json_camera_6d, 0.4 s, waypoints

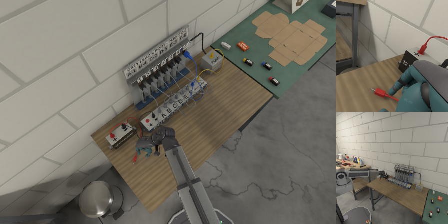R -135 230 1096, -8 72 69, -96 -25 15, 12, tips 15 26 122, 15 69 123, 7 37 86, -9 32 78, -19 32 70. Base. Camera 1949, -2 -43 -90
{"arm": {"position": [-0.135, 0.230, 1.096], "rotation": [-0.281, 0.650, -0.706, -0.956, -0.253, 0.147], "gripper": 0.012, "thumb": [0.015, 0.026, 0.122], "index": [0.015, 0.069, 0.123], "middle": [0.007, 0.037, 0.086], "ring": [-0.009, 0.032, 0.078], "little": [-0.019, 0.032, 0.070]}, "base": [0.000, 0.000, 0.000]}

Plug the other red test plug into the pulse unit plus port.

{"arm": {"position": [-0.178, 0.222, 1.135], "rotation": [-0.197, 0.528, -0.826, -0.974, -0.204, 0.102], "gripper": 0.013, "thumb": [0.016, 0.025, 0.122], "index": [0.015, 0.070, 0.123], "middle": [0.007, 0.037, 0.086], "ring": [-0.009, 0.031, 0.077], "little": [-0.018, 0.032, 0.071]}, "base": [0.000, 0.000, 0.000]}
